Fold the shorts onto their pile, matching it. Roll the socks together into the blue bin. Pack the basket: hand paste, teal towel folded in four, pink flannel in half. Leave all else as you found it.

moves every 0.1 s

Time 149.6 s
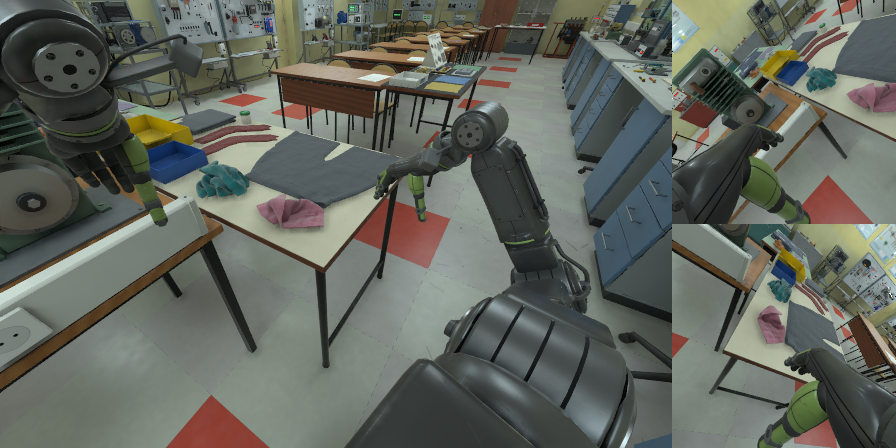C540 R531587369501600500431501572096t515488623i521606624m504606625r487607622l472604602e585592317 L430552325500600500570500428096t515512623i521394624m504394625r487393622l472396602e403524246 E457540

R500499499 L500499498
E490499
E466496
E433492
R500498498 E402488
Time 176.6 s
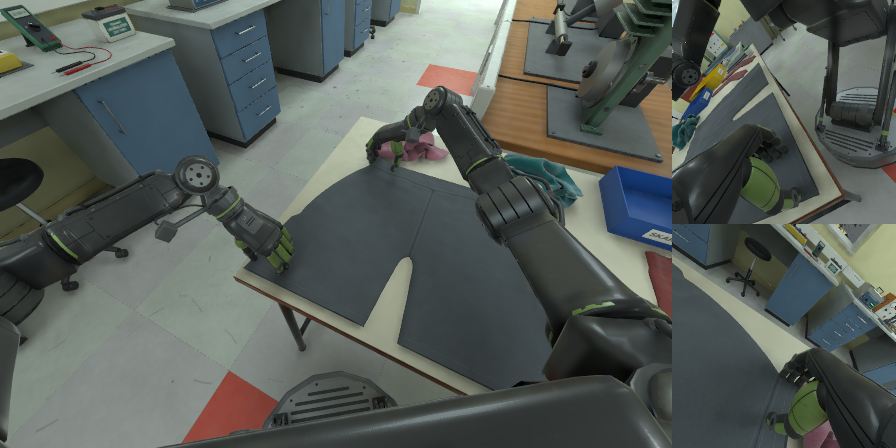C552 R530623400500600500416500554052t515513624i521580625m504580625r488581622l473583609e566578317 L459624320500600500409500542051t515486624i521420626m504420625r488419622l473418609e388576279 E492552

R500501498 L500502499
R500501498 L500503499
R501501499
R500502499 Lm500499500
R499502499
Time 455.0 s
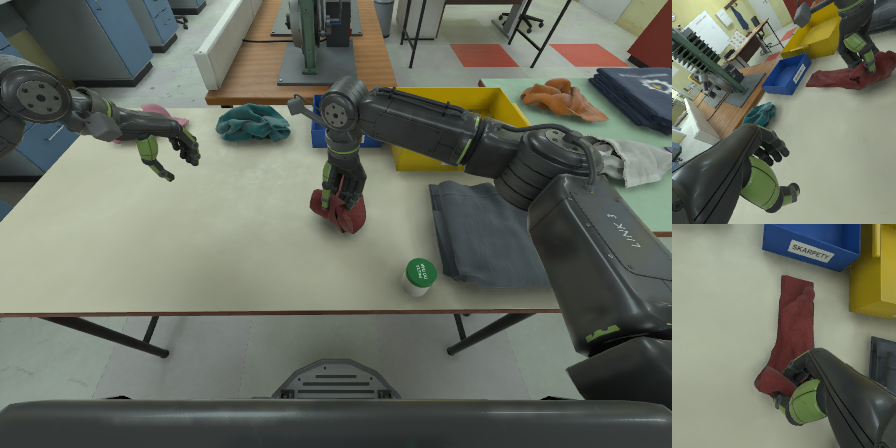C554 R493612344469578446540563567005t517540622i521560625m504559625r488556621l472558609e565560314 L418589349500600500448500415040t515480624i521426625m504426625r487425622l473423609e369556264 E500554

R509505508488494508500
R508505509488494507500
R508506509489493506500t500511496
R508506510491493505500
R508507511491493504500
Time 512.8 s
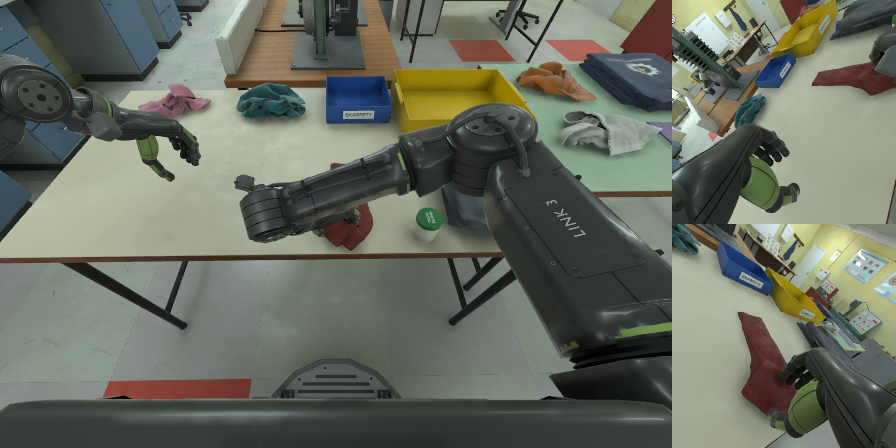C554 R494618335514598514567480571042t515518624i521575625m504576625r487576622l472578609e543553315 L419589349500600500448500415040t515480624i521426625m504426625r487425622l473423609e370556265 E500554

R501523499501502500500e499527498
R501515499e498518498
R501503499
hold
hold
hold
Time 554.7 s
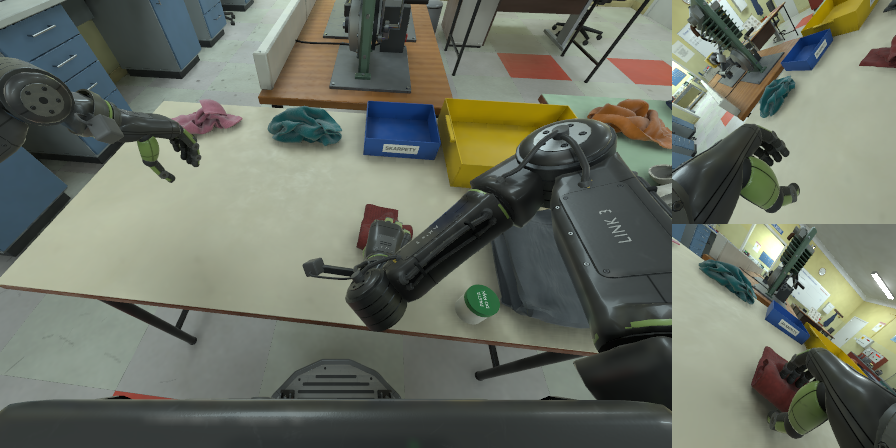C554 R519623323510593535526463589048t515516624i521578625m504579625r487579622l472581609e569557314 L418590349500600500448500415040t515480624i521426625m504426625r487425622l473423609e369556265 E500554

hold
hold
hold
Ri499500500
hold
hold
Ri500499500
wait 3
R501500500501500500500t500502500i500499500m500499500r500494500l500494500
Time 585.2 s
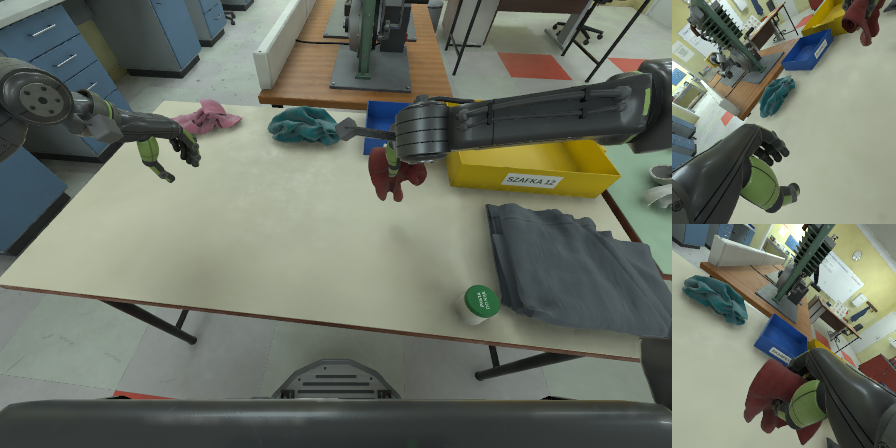C554 R527595356503599517518483597017t515532624i521564625m505563625r487560622l472560609e592530302 L418590349500600500448500415040t515480624i521426625m504426625r487425622l473423609e369557264 E500554

B498485536
B498479551
B498475559
B498475559
R500499500 B498478551
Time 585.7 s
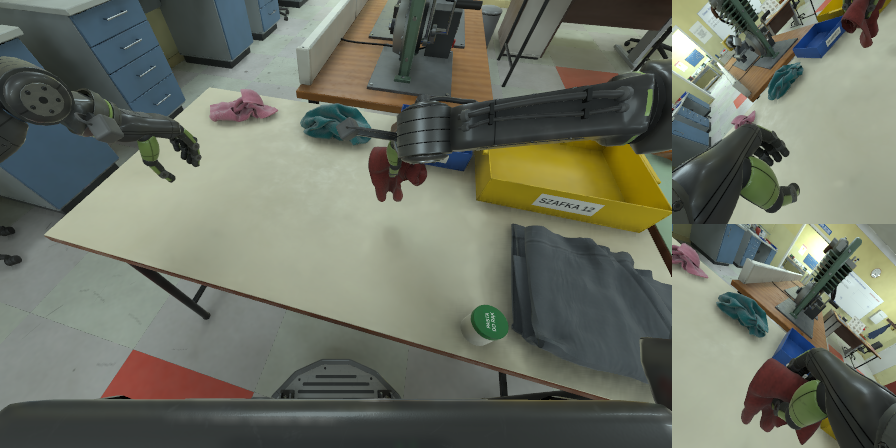C554 R527595356503599517518483597016t515532624i521564625m505563625r487560622l472560609e592530303 L418590349500600500448500415040t515480624i521426625m504426625r487425622l473423609e369557265 E500554

B499484539
B500492521
hold
hold
hold
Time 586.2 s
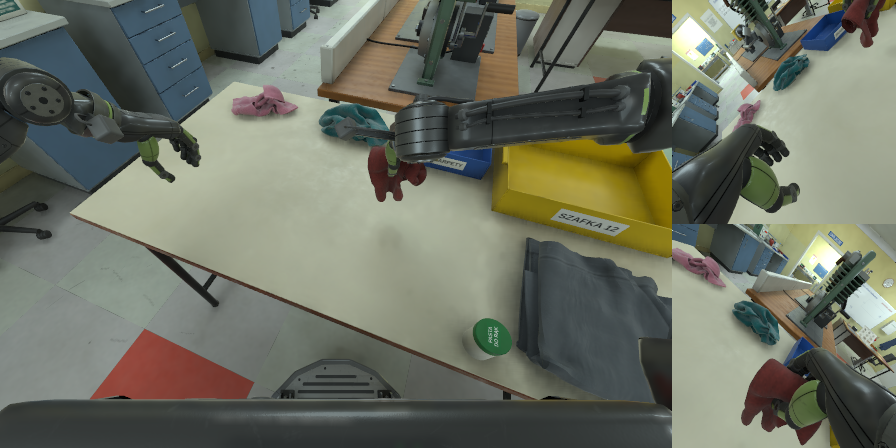C554 R526595356503599517518483597016t516532624i521564625m505563625r487560622l472560609e592530302 L418590349500600500448500415040t515480624i521426625m504426625r487425622l473423609e369557264 E500554

hold
hold
hold
hold
hold
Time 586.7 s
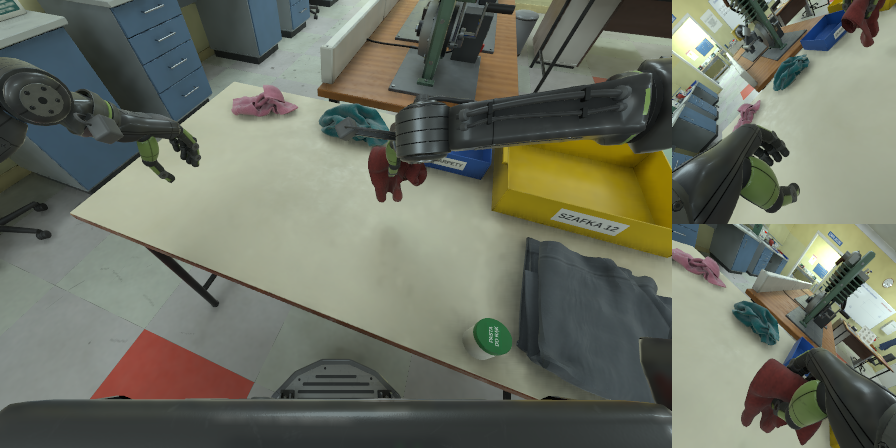C554 R527595356503599517518483597016t516532624i521564625m505563625r487560622l472560609e592530302 L418590349500600500448500415040t515480624i521426625m504426625r487425622l473423609e369557264 E500554

hold
hold
hold
hold
hold
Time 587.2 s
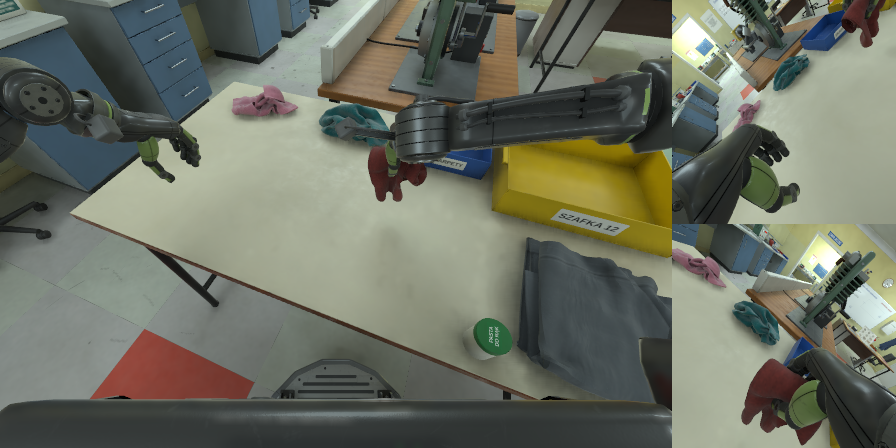C554 R526595356503599517518483597016t516532624i521564625m505563625r487560622l472560609e592530302 L418590349500600500448500415040t515480624i521426625m504426625r487425622l473423609e369557264 E500554

hold
hold
hold
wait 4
R510496507
R519494515500501500500
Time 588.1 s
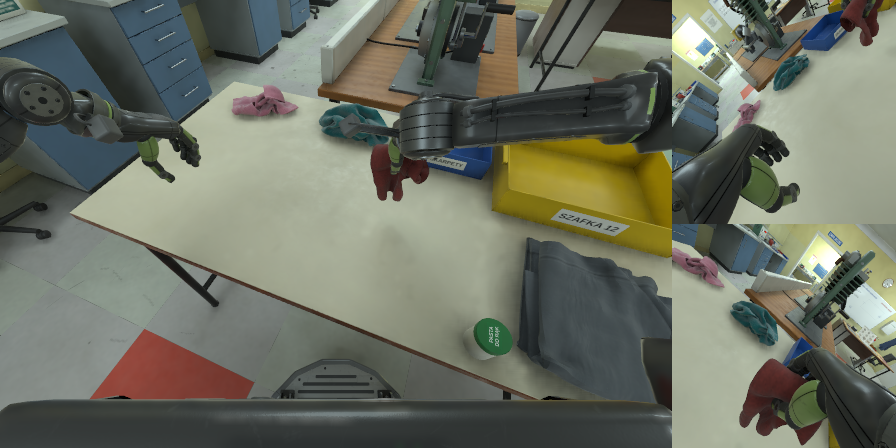C554 R529594358503599517518483597016t516532624i521564625m505563625r487560622l472560609e593530302 L418590349500600500448500415040t515480624i521426625m504426625r487425622l473423609e369557264 E500554

R523493520
R524493522500502500500
R525493523501502500500
R525493523e508499494
R526494525501501500500
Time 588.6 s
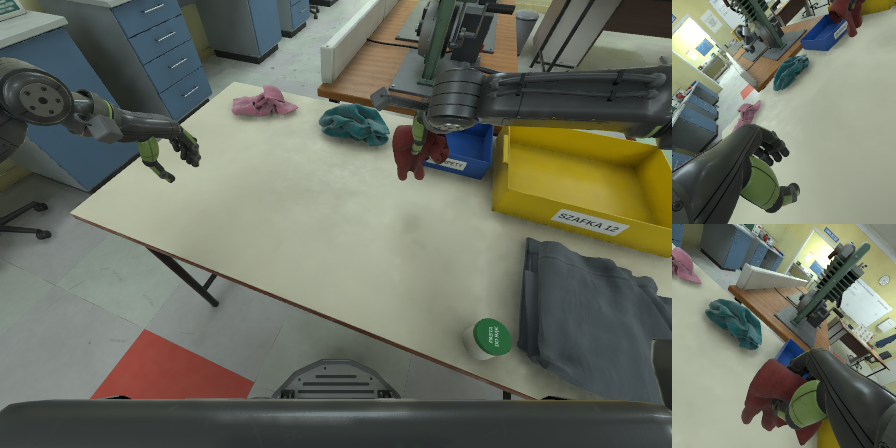C554 R542591371504598517521483596016t516532624i521564625m505563625r487560622l472560609e598531298 L418590349500600500448500415040t515480624i521426625m504426625r487425622l473423609e369557264 E500554

R527494527500502500500
R527496527500502501500
R527496528501502501500
R528497529
R528499531e496504504
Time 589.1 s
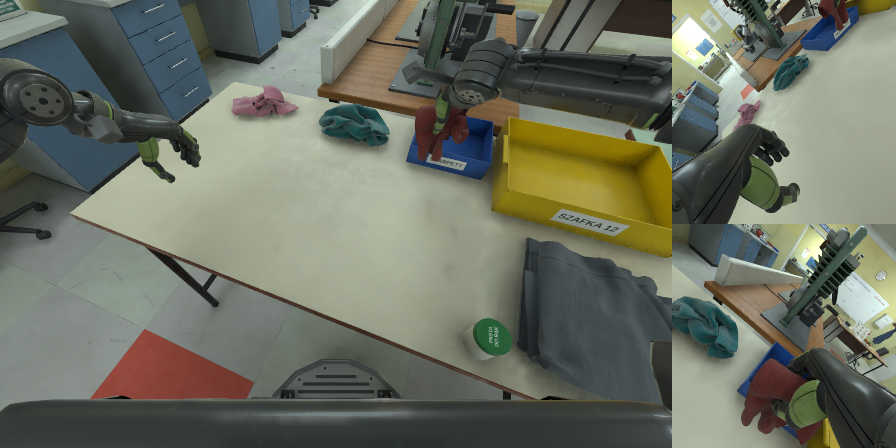C554 R556590387504599516524483596016t516532624i521564625m505563625r487560622l472560609e600533298 L418590349500600500448500415040t515480624i521426625m504426625r487425622l473423609e369557264 E500554

R528499532e492503507
R529499534
R528500533
R527500532
R523500530
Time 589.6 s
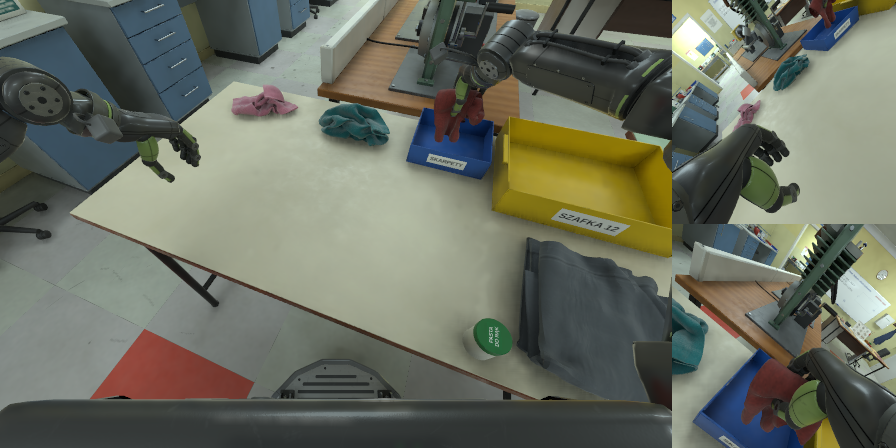C554 R571590406504599516524483596016t516532624i521564625m505563625r487560622l472560609e594537302 L418590349500600500448500415040t515480624i521426625m504426625r487425622l473423609e369557264 E500554

R521501527
R517504523
R514508519
R511517516
R510525513
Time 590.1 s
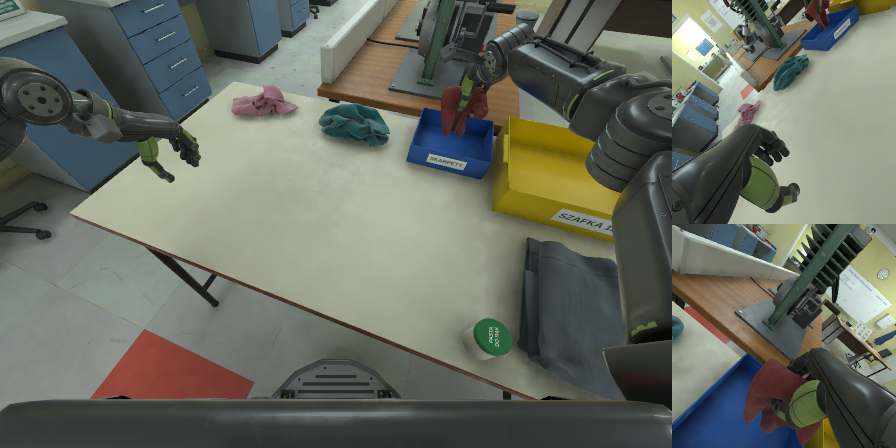C554 R579596417504599516524483596016t516532624i521564625m505563625r487560622l472560609e583545309 L418590349500600500448500415040t515480624i521426625m504426625r487425622l473423609e369557264 E500554

R508530511
R506530509
R503519504
hold
hold
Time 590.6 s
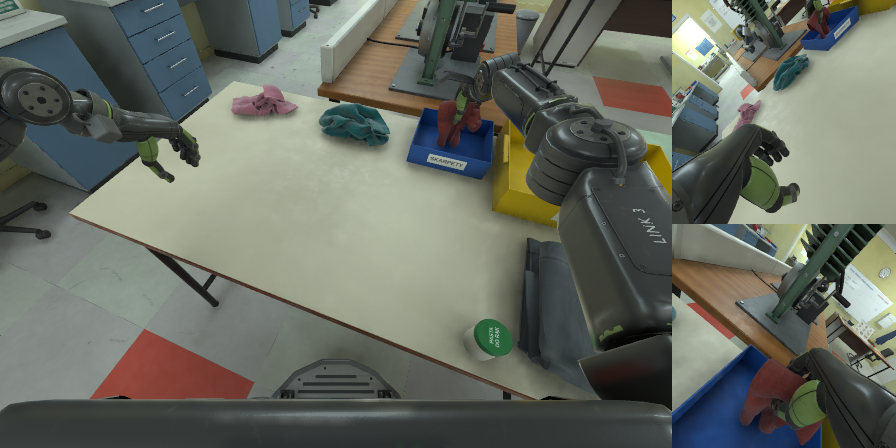C554 R581606421504599517524483596016t516532624i521564625m505563625r487560622l472560609e572555313 L418590349500600500448500415040t515480624i521426625m504426625r487425622l473423609e369557264 E500554

hold
R501499498
hold
hold
hold
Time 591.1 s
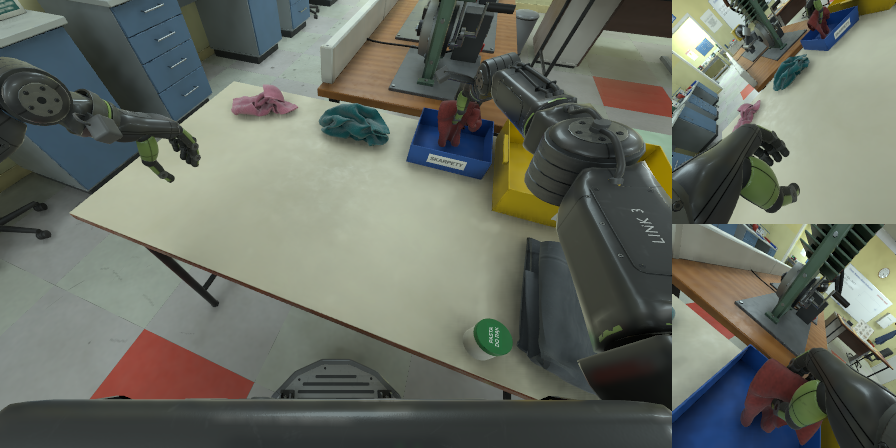C554 R581606421504598517524483596016t516532624i521564625m505563625r487560622l472560609e572555313 L418590349500600500448500415040t515480624i521426625m504426625r487425622l473423609e369557264 E500554

hold
hold
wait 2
R500501495500501500500
R498504492500502500500
R498506489500502500500
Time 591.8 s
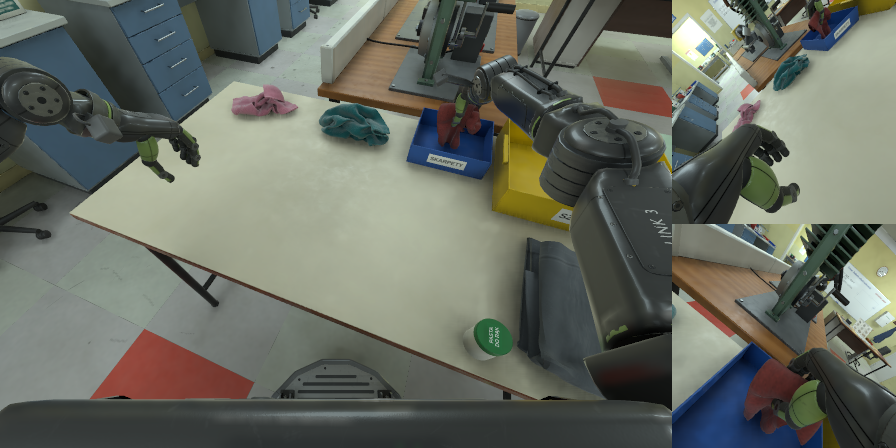C554 R580608419505598517525483595016t516532624i521564625m505563625r487560622l472560609e576554312 L418590349500600500448500415040t515480624i521426625m504426625r487425622l473423609e369557264 E500554

R498507488499502501500e515494495
R497507487e511494496
R496507488498501501500e510495496 Le501501501
R496507488498501501500
R497510486497501500500
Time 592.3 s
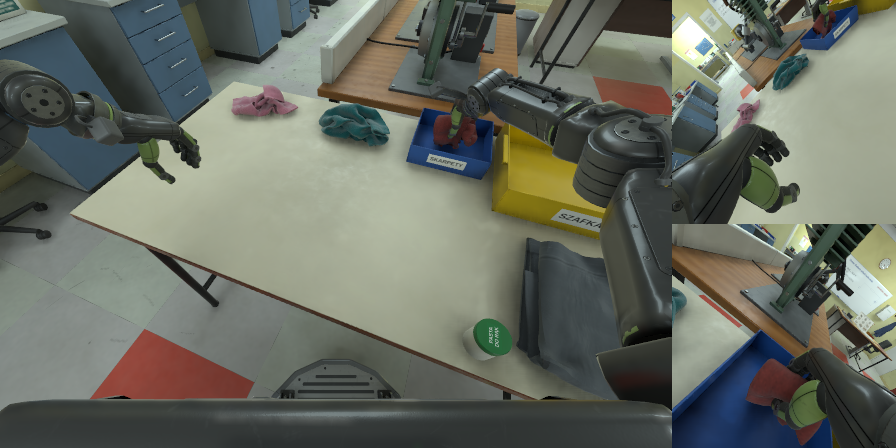C554 R578613413504599513528486595016t516532624i521564625m505563625r487560622l472560609e583552309 L418590349500600500448500415040t515480624i521426625m504426625r487425622l473423609e369557264 E500554

R497504488497501501500
R497508488496501502500
R496509489496501502500
R496509490496501501500
R497509491496500501500
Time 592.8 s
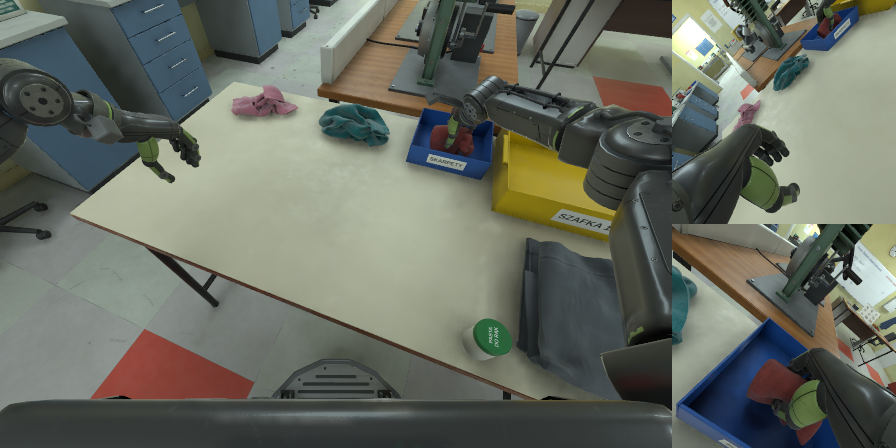C554 R576618407502600507530493595016t515532624i521564625m505563625r487560622l472560609e586552308 L418590349500600500448500415040t515480624i521426625m504426625r487425622l473423609e369557264 E500554

R498510492497500501500
R499510494498500501500
R499509495498500500500
R499504497499500500500
hold
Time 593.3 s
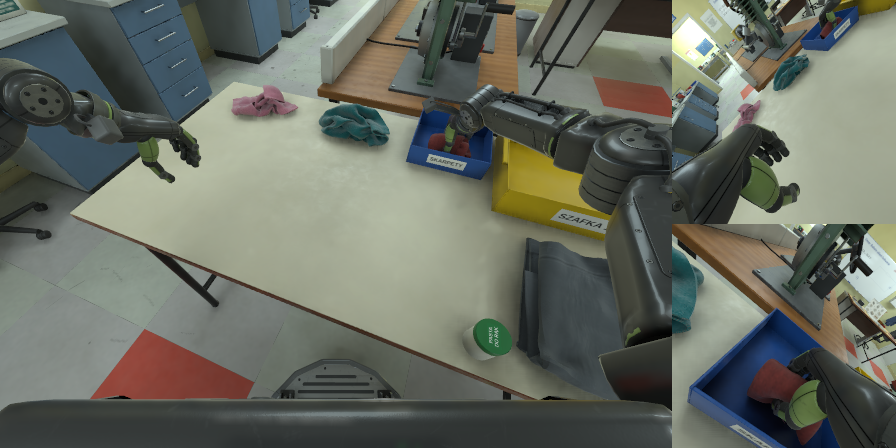C554 R575622405501600503530497595016t515532624i521564625m505563625r487560622l472560609e586554308 L418590349500600500448500415040t515480624i521426625m504426625r487425622l473423609e369557264 E500554

hold
R501500499
R501500500t500503499i500498500m499500500r500502500l500503500
R501500501t500497500i500503500m499504500r500507500l500508500
R501499501t500493500i500505500m500507500r500510500l500511500
R501499501t500490500i500508500m500510500r500511500l500512500
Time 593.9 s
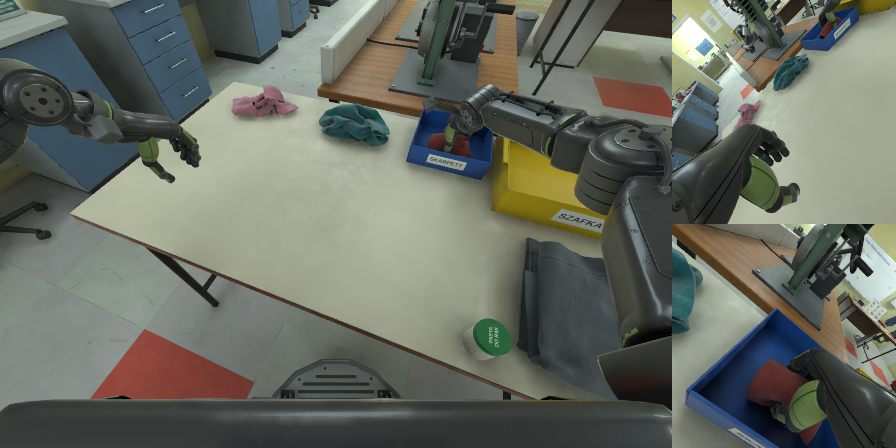C554 R576623406501600503530497595026t515526624i521568625m504568625r487568622l472569610e585554309 L418590349500600500448500415040t515480624i521426625m504426625r487425622l473423609e369557264 E500554

R501499501m500506500r500507500l501507500
Rt499490500i500508500m500507500r500507500l501507500
R502499500r500505500l500506500
R502499501t500495500i500505500m500505500r500506500l500506500
R501499501t500496500i500505500m500505500r500506500l500506500
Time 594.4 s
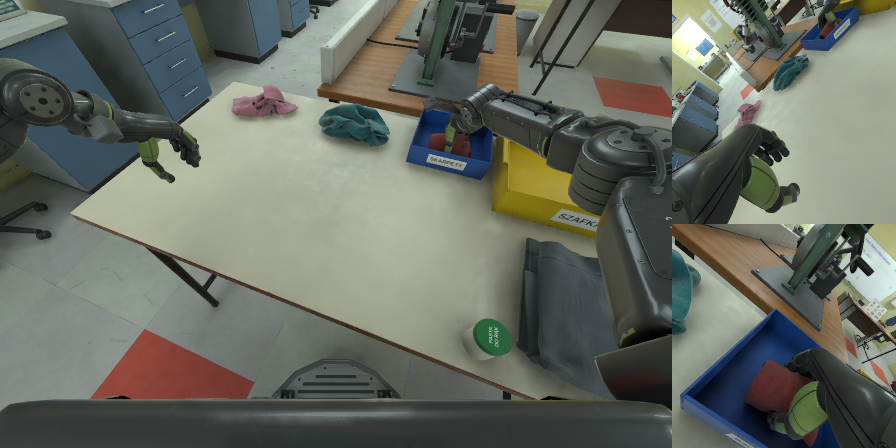C554 R576623407501600503530497595047t515515624i521578625m504577625r487578622l472580610e584555309 L418590349500600500448500415040t515480624i521426625m504426625r487425622l473423609e369557264 E500554

R501499501m500505500
R501499501t500496500i500505500m500506500r500505500l500505500
Rt500496500i500504500r500504500l500504500
R501499500t500495500i500505500m500505500r500505500l500504500
R501499501t500495500i500504500m500504500r500505500
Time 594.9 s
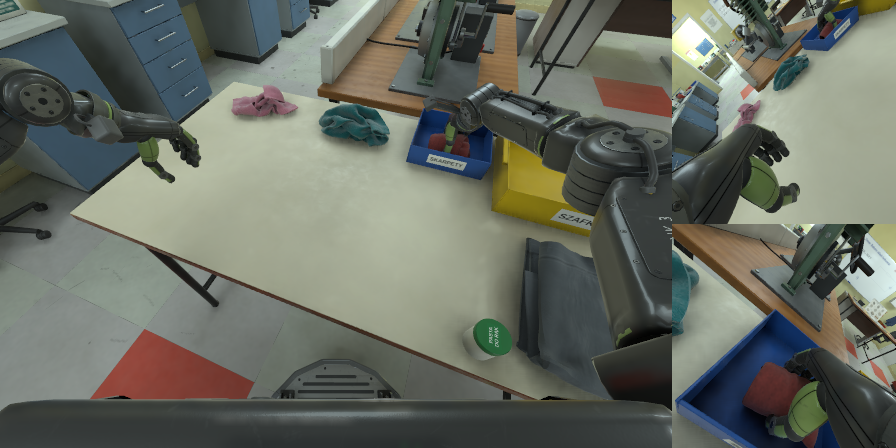C554 R576623408501600503530497595060t515509624i521585625m504585625r487585622l472587610e582556310 L418590349500600500448500415040t515480624i521426625m504426625r487425622l473423609e369557264 E500554

R501499501t500495500i500505500m500505500r500505500l500503499
R501499500t500496500i500504500m500504500r500504500l500504499
R501499500t500496500i500505500m500504500r500504500l500505498
R501499501t500495500i500504500m500504500r501504500l500505498
Rt500495500i500504500m500504500r501505500l500504499
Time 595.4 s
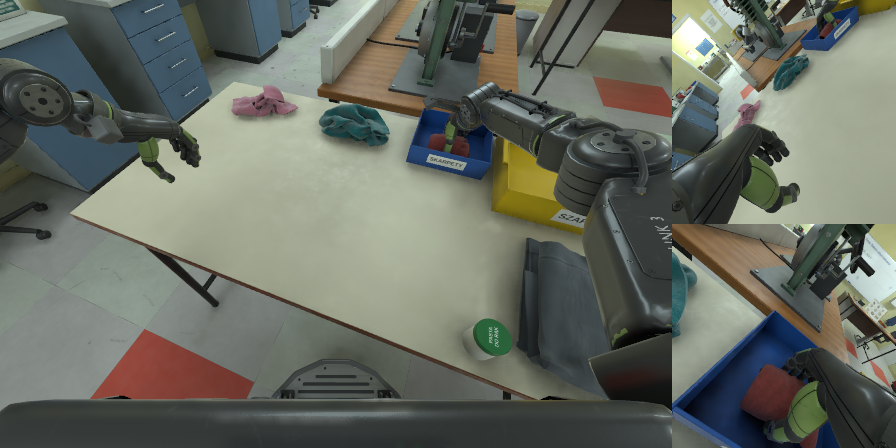C554 R577623409501600503530497595074t515502624i522591625m504591625r487592622l472593608e581557310 L418590349500600500448500415040t515480624i521426625m504426625r487425622l473423609e369557264 E500554

R501499500t500495500i499504500m500505500r500505500l500503499
R501499500l500502499
R501499500
Ri500501500
hold
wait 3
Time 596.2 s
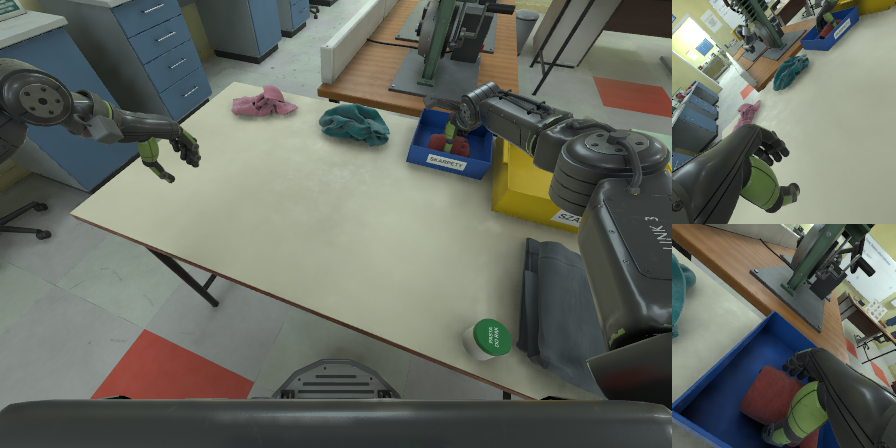C554 R577623410501600503530497595082t515498624i521595625m504595625r487596622l473593608e579557311 L418590349500600500448500415040t515480624i521426625m504426625r487425622l473423609e369557264 E500554

R501489499
R501479500
R501472500
R500471498t500499500i500501500m500501500r500501500l499504498
R500470498500499500500
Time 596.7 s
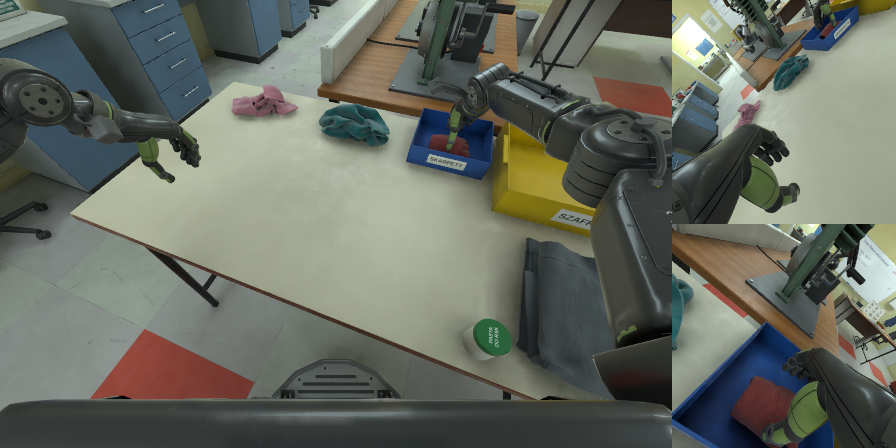C554 R577613410501600503530497595082t515498624i521595625m504595625r487596622l473593608e582552310 L418590349500600500448500415040t515480624i521426625m504426625r487425622l473423609e369557264 E500554

R502470498501498500500e505483498
R504471495501497500500
R506471491501496500500
R508473488502495500500
R509474486502495500500
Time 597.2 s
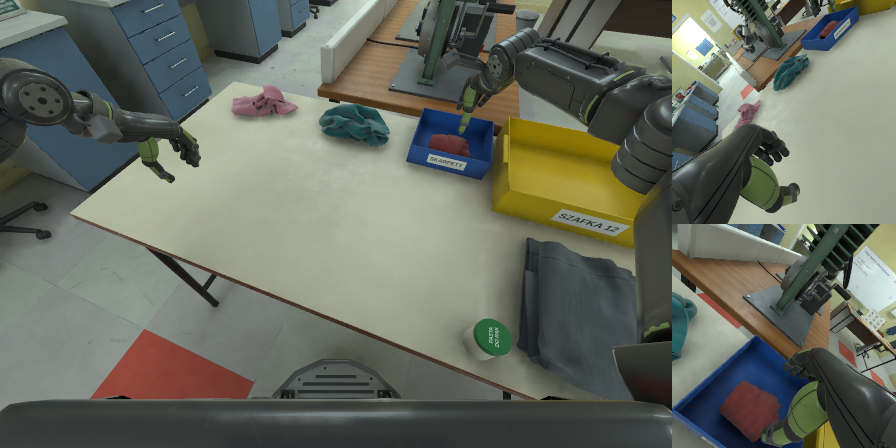C554 R579598407501600506524494597084t514497624i521596625m504596625r487597622l473593608e590543306 L418590349500600500448500415040t515480624i521426625m504426625r487425622l473423609e369557264 E500554

R509476486501496500500
R508479487501497500500
R505488491
R502496496500499500500
hold
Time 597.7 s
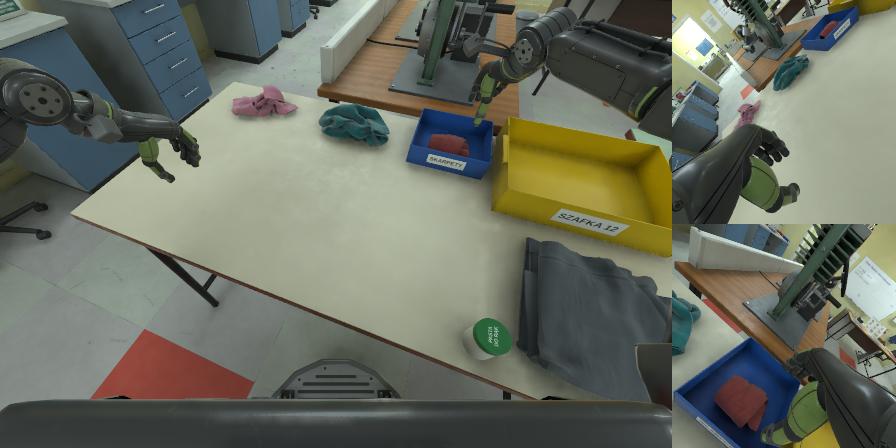C554 R582590403501600507519493598084t514497624i521596625m504596625r487597622l473593608e597539301 L418590349500600500448500415040t515480624i521426625m504426625r487425622l473423609e369557264 E500554

hold
hold
hold
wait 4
B499503494
B498508481
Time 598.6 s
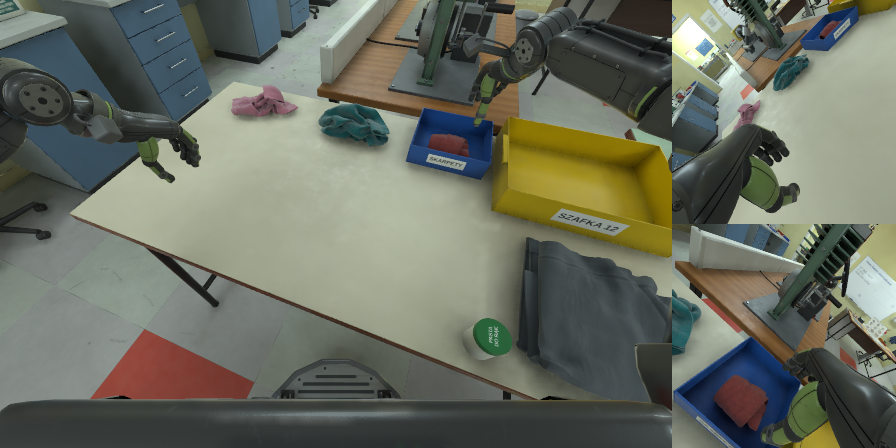C554 R582590403501600507519493598084t514497624i521596625m504596625r487597622l473593608e597539301 L418590349500600500448500415040t515480624i521426625m504426625r487425622l473423609e369557264 E500554

B497515464
B496522450
B496527440
B495529434
B495529432
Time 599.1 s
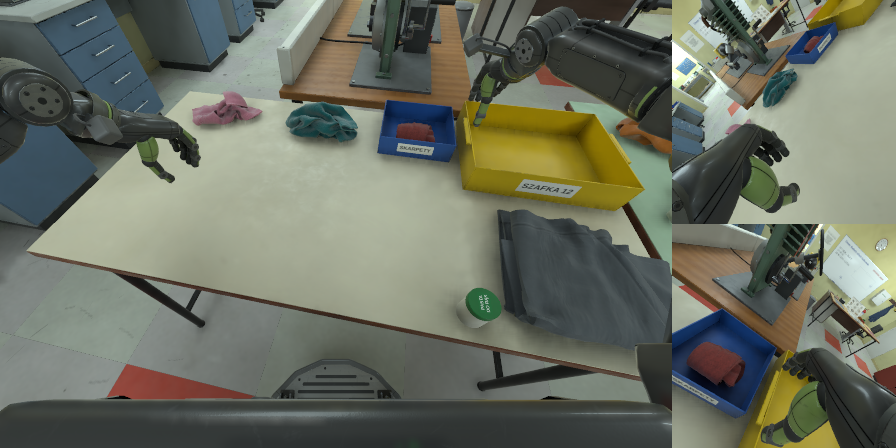C554 R582590403501600507519493598084t514497624i521596625m504596625r487597622l473593608e597539301 L418590349500600500448500415040t515480624i521426625m504426625r487425622l473423609e369557264 E500554

B495527437
B496524445
B497519457
B498512472
B499505488
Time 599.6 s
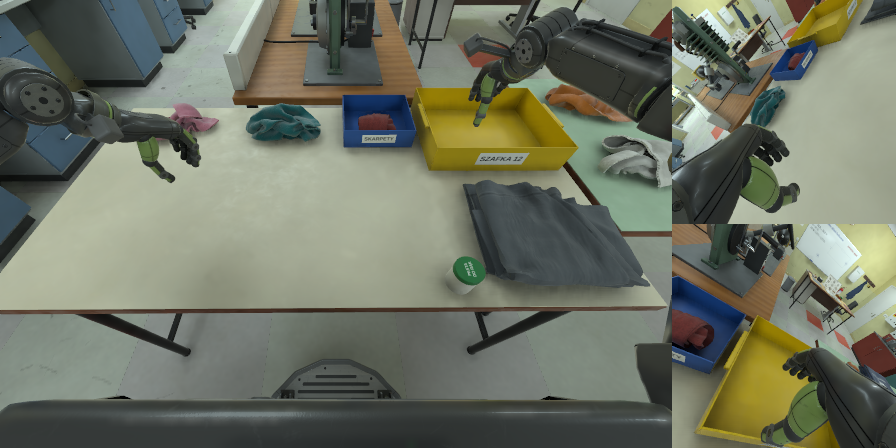C554 R583590403501600507519493598084t514497624i521596625m504596625r487597622l473593608e598539301 L418590349500600500448500415040t515480624i521426625m504426625r487425622l473423609e370557265 E500554

hold
hold
R499499486500496500500t501505500i500498500m500499500r500498500l499502499 B500500499
R495498473499492500500t501509501i500496500m500497500
R494497466499490500500t500504500i500498500m500498500
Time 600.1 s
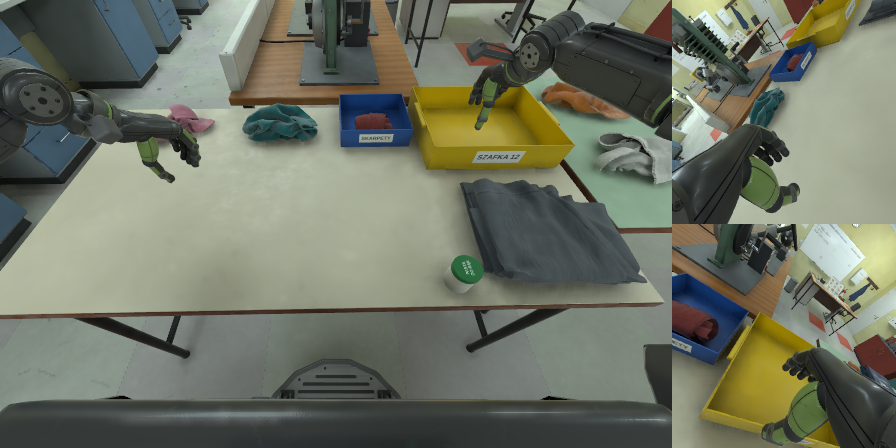C554 R581590397501600506514494599078t515501624i521594625m504595625r487595622l473592608e602539297 L418590349500600500448500415040t515480624i521426625m504426625r487425622l473423609e369557264 E500554

R493498464498489500500t500498500
R494500463498489500500i500501500
R493501462498488500500e521499476
R492500460498487500500e520499475
R492500459498487500500e519501474
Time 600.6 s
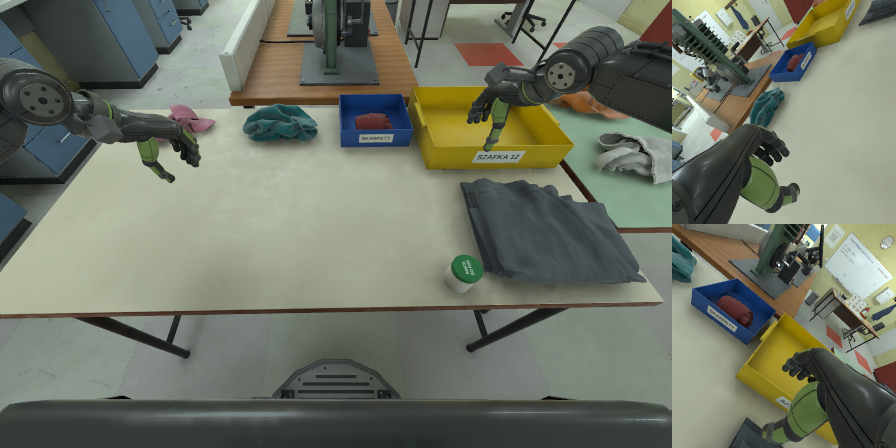C554 R577590377500600504492496600079t515500624i521594625m504594625r487595622l473592608e615539283 L418590349500600500448500415040t515480624i521426625m504426625r487425622l473423609e369557264 E500554

R491501459497487500500
R491502458497487500500t500501500i500499500r500499500
R491501457498487500500
R490502456499487500500
R489502456499487500500
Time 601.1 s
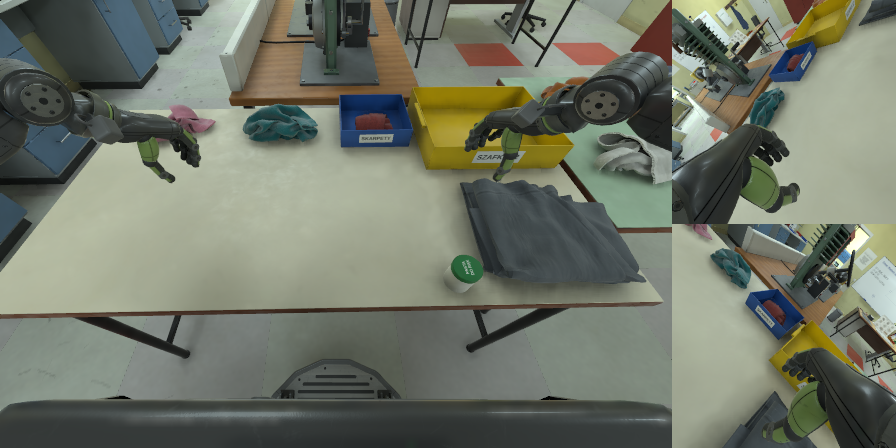C554 R573592355500600501468499595078t515500624i521593625m504594625r487594622l473592608e624542269 L418590349500600500448500415040t515480624i521426625m504426625r487425622l473423609e369557265 E500554

R489503455499487500500
R488505455499487500500
R488506456500487500500
R489506458500488500500
R489507460499488501500
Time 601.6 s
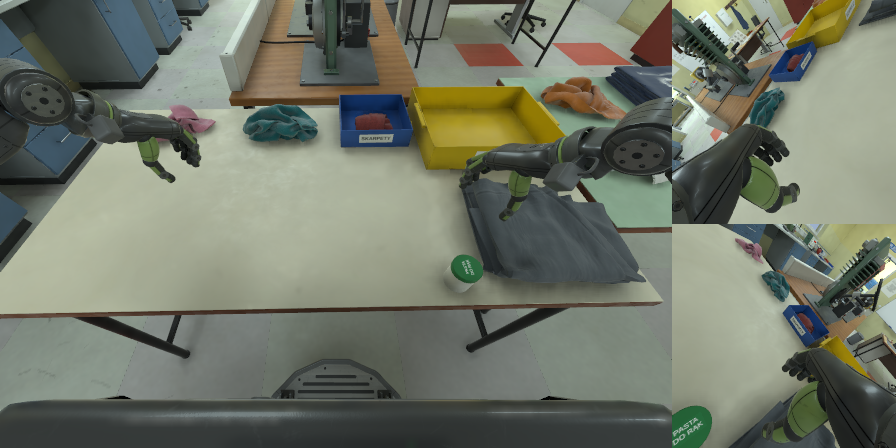C554 R566594331500600501447499585078t515500624i521593625m504594625r487594622l473592608e630547254 L418590349500600500448500415040t515480624i521426625m504426625r487425622l473423609e369557265 E500554

R490508462499488501500
R491509464500489500500
R493511468500490500500
R493514470499491500500
R494517474499492500500
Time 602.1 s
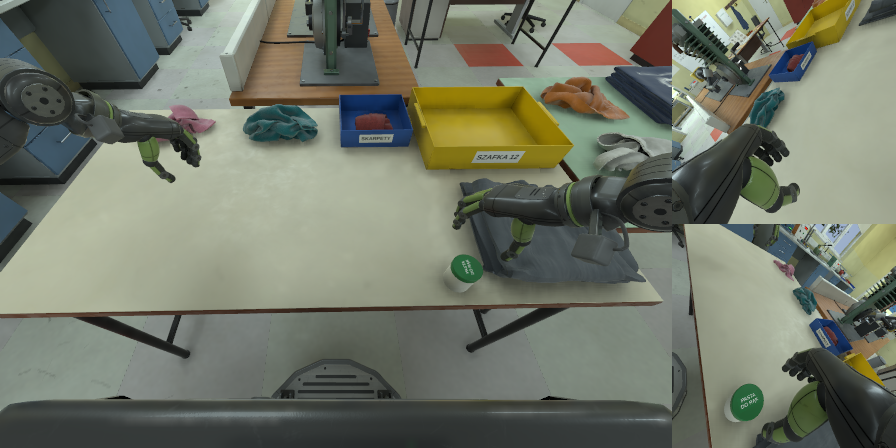C554 R562600313500600500431500572078t515500624i521593625m504594625r487594622l473592608e631551241 L418590349500600500448500415040t515480624i521426625m504426625r487425622l473423609e369557265 E500554

R495519478500493500500
R498512486500496500500
hold
hold
hold
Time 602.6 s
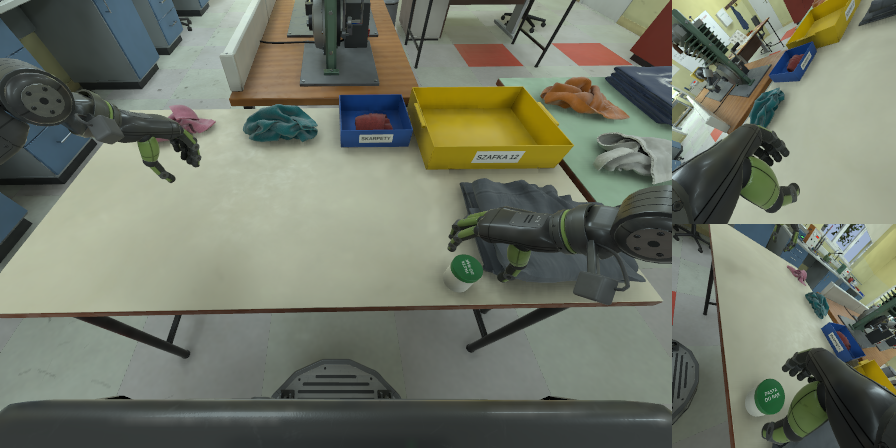C554 R561606306500600500426500568078t515500624i521593625m504594625r487594622l473592608e631552237 L418590349500600500448500415040t515480624i521426625m504426625r487425622l473423609e369557265 E500554

hold
R499500500
hold
R499500500
hold
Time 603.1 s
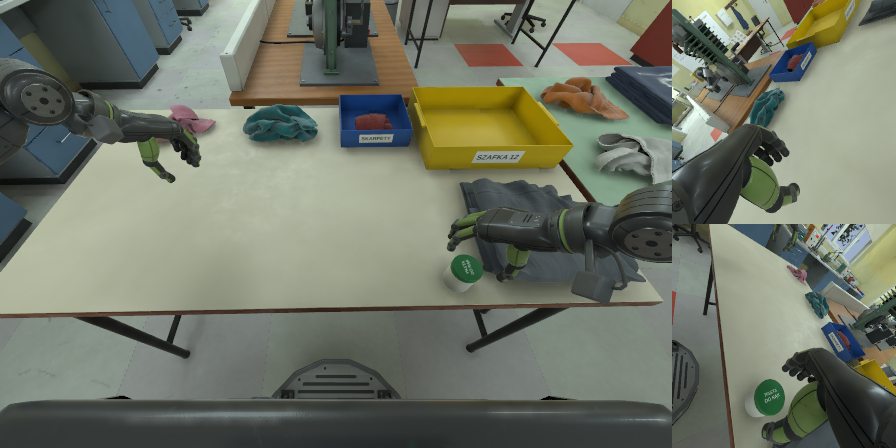C554 R560606307500600500426500568078t515500624i521593625m504594625r487594622l473592608e631552238 L418590349500600500448500415040t515480624i521426625m504426625r487425622l473423609e369557265 E500554

hold
hold
R500506500
R500512500
R499516500
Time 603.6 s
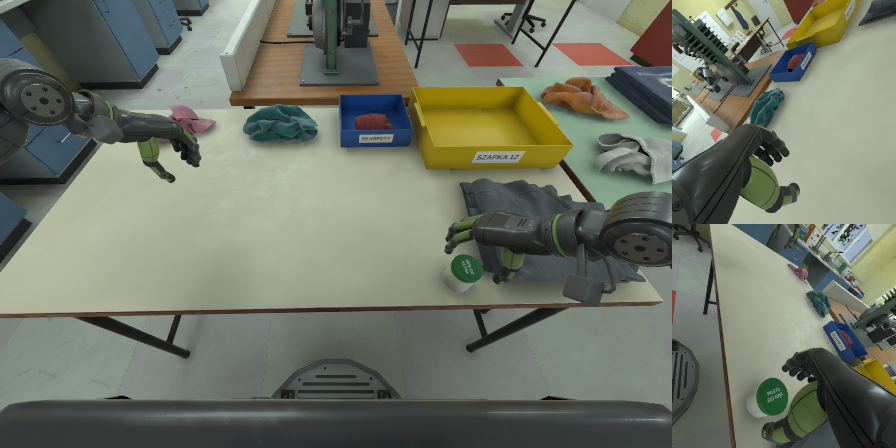C554 R560609307500600500426500568078t515500624i521593625m504594625r487594622l473592608e631552238 L418590349500600500448500415040t515480624i521426625m504426625r487425622l473423609e369557265 E500554

R499517500
R499518500
R499518500500499500500
R499516500
R500514500500500500500
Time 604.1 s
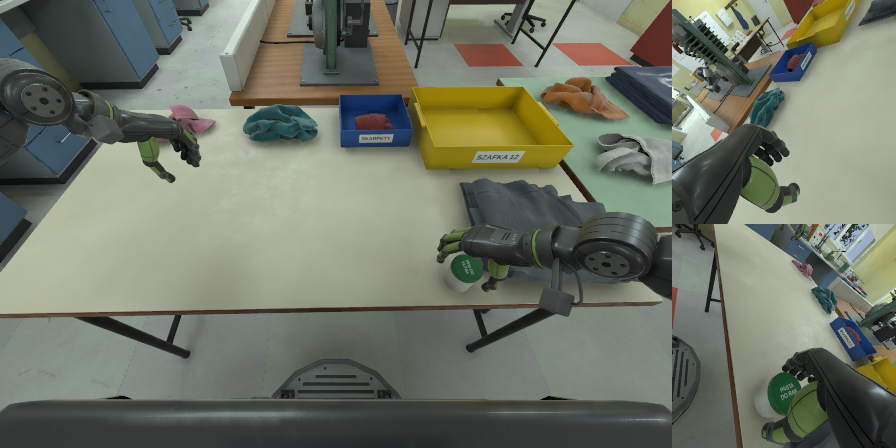C554 R560619307500600500426500567078t515500624i521593625m504594625r487594622l473592608e631552241 L418590349500600500448500415040t515480624i521426625m504426625r487425622l473423609e369557265 E500554

R500508500
hold
R500499499
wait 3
Rt500503500i500498500m500499500r500497500l500501500
Rt500510500i500495500m500497500
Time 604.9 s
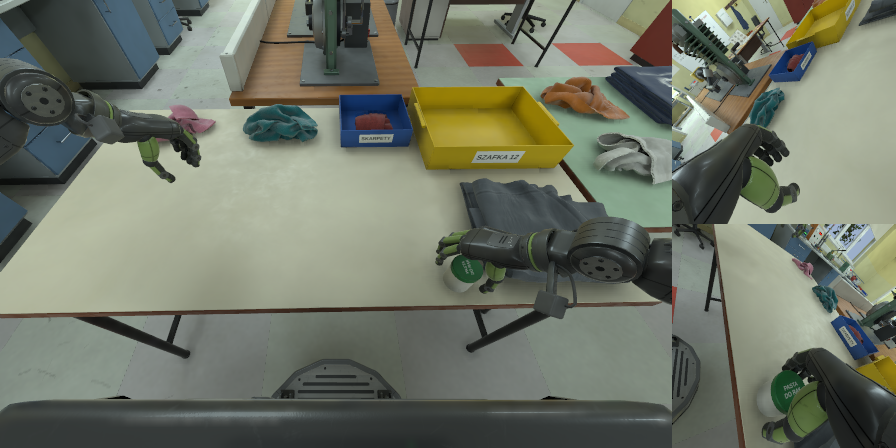C554 R560621307500600500426500567076t515502624i521592625m504594625r487593622l473592608e631552242 L418590349500600500448500415040t515480624i521426625m504426625r487425622l473423609e369557265 E500554

Rt500504500i500498500m500498500
Rt500511500i500494500m500495500
Rt500501500i500498500m500499500r500497500l500498501
Rt500507500i500495500m500498500
Rt500499500i500499500r500495500l500495501
Rt500506500i500497500m500498500
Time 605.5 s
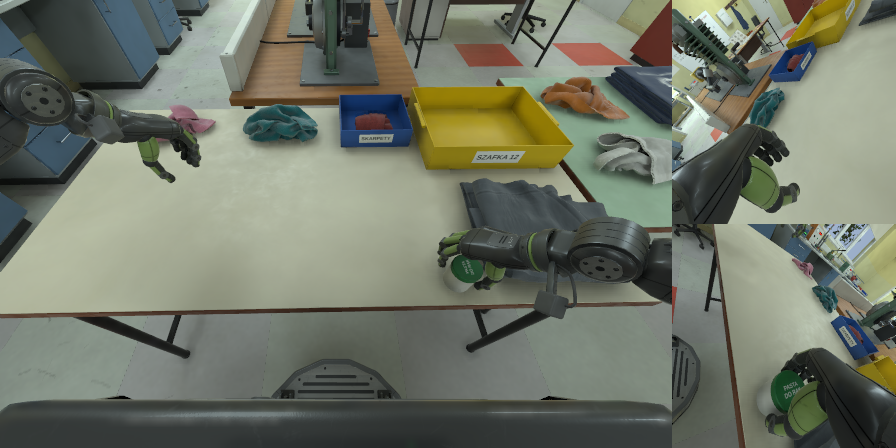C554 R560621307500600500426500567061t515512624i521586625m504590625r487588622l473590609e631552242 L418590349500600500448500415040t515480624i521426625m504426625r487425622l473423609e369557265 E500554

Rt500499500i500497500m500495500r500496500l500496500
Rm500495500r500496500l500497500
Rt500498500m500495500
Rt500504500i500498500m500500501
Rt500511499i500495500m500499500r500497500l500497500
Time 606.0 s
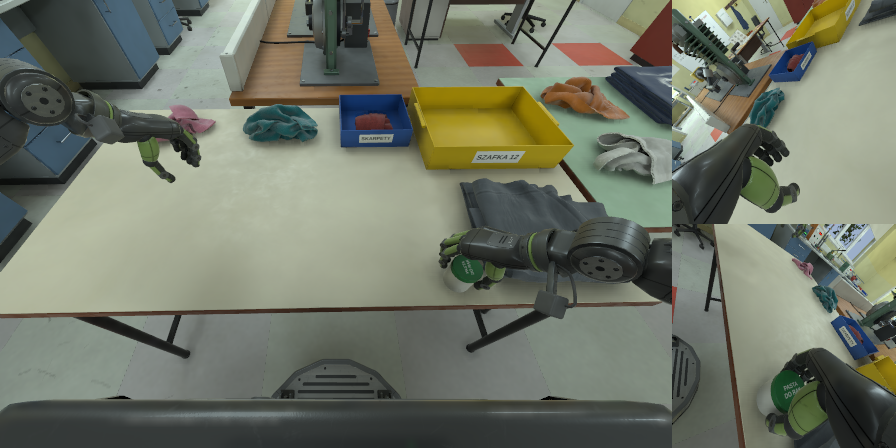C554 R560621307500600500426500567055t515513625i521582625m504585626r487583622l473585609e631552242 L418590349500600500448500415040t515480624i521426625m504426625r487425622l473423609e369557265 E500554

Rt500502500i500498500m500499500
Rt500507499i500495500m500496499r500495500l500495500
Rt501512498i500492499m500495499
Rt501516497i500491499m500495499
Rt501516498i500490499m500496500
Rt502518497i500487499m500494500r500496500l500496500
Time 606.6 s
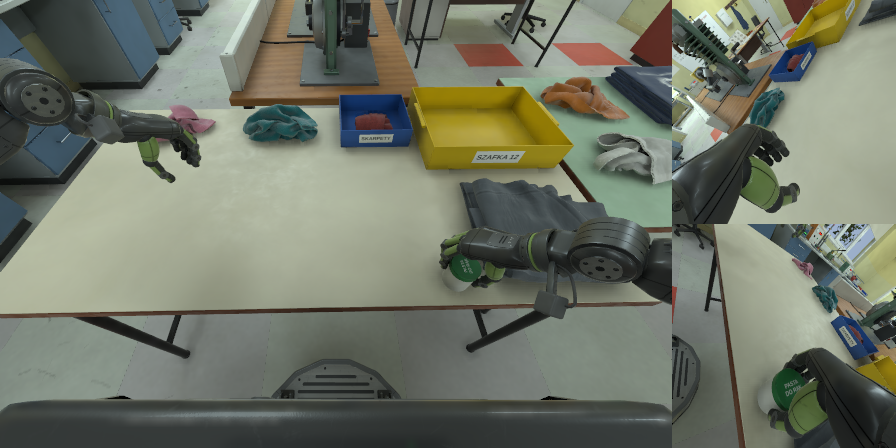C554 R560621307500600500426500567047t515518624i521580625m504580625r487578622l473579609e631552242 L418590349500600500448500415040t515480624i521426625m504426625r487425622l473423609e369557265 E500554

Ri500486499m500493500
Rt502518496i499485498r500496500l500496500
hold
hold
R500492500
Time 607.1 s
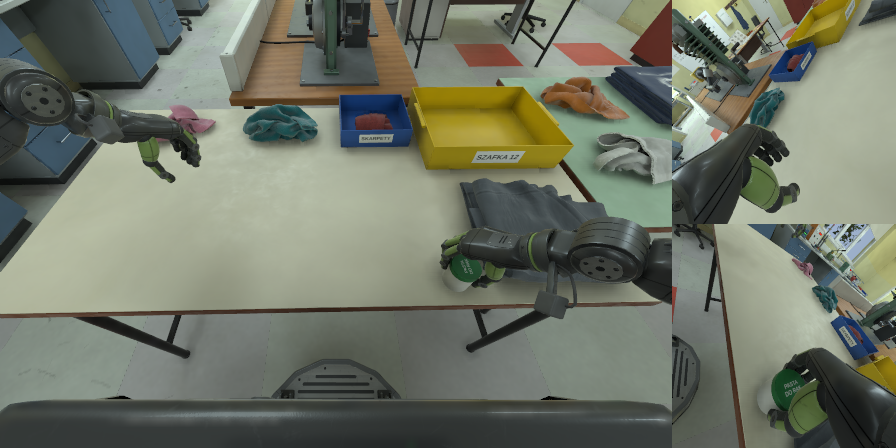C554 R560621307500600500426500567046t515518624i521579626m504579625r487573622l473575609e631552242 L418590349500600500448500415040t515480624i521426625m504426625r487425622l473423609e369557265 E500554

R500484501
R500480501
R500480501
R500480501
R499482501
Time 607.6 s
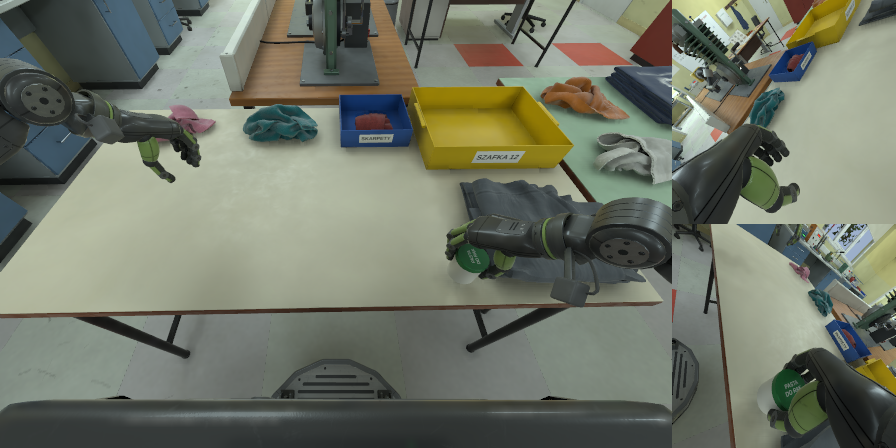C554 R560611308500600500426500567046t515518624i521579626m503579625r487573622l473575609e631552240 L418590349500600500448500415040t515480624i521426625m504426625r487425622l473423609e369557265 E500554

R499489500
R500495500
hold
hold
R501491508500503500500
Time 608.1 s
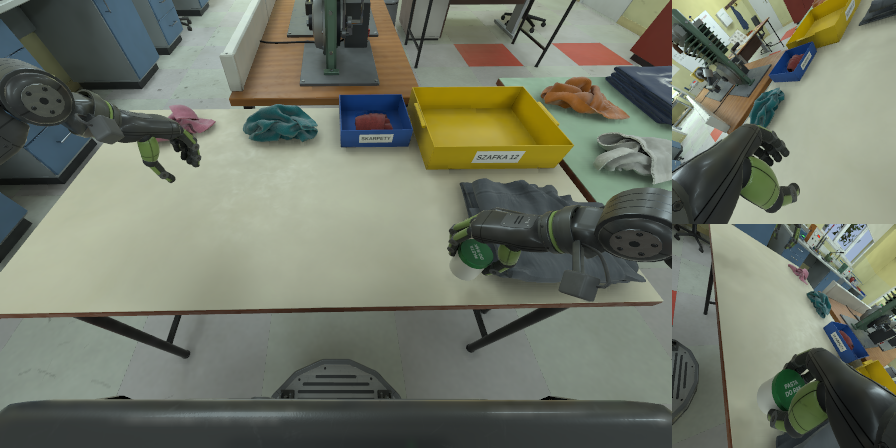C554 R560609308500600500426500567046t515518624i521579626m503579625r487573622l473575609e631551240 L418590349500600500448500415040t515480624i521426625m504426625r487425622l473423609e369557265 E500554

R502482517500505500500
R503478522500506500500
R503478524501506500500
R503478525501506500500
R503479526500507500500
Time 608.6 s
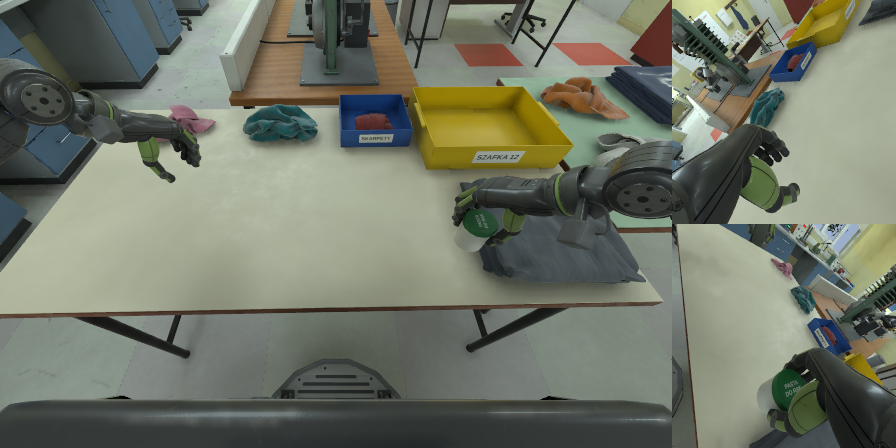C554 R561598320500600500434500575046t515518624i521579626m503579625r487573622l473575609e631549248 L418590349500600500448500415040t515480624i521426625m504426625r487425622l473423609e369557265 E500554

R503482528500507500500
R503485529500507500500
R504489531501508500500
R504493532501508500500e494492521
R505495534500508500500
